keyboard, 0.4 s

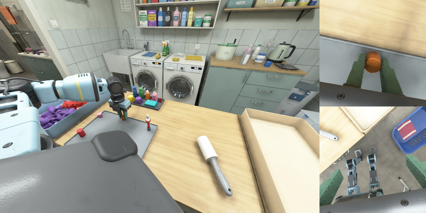R 328 130 -43, 0 100 0, 68 0 -73, 110. L -220 446 470, 0 100 0, 94 0 -35, 26. Base. Head 47 38. Camera 473, 0 62 79, 100 0 0

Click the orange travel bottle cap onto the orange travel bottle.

L> d6 r21 w9 x25
